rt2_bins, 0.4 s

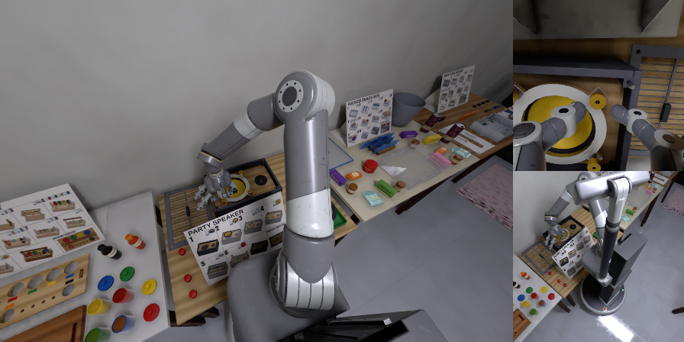R 516 133 183, 1 0 -100, -5 100 0, 31, tips 0 -28 176, 30 120 161, 0 26 178, -30 118 162. Base. Camera 13 132 940, 61 -21 -77, -32 -95 0

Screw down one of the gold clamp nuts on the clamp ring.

0 128 128 132 128 128 128 203 128 128 128 128 132 125 128 128 128 128 131 126 128 128 128
